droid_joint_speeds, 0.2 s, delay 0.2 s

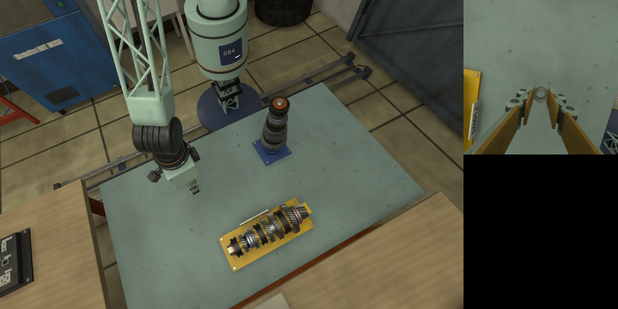R joints 33 48 102 0 29 -126, 693 -435 862, 1 -1 -100, -100 -6 -1, 29. Torso joints 153. Camera 1006 -376 1618, -42 14 -90, 45 89 -7

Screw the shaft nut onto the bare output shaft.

[-0.18, -0.27, 0.23, 0.04, 0.03, -0.33, 0.90, 0.000]
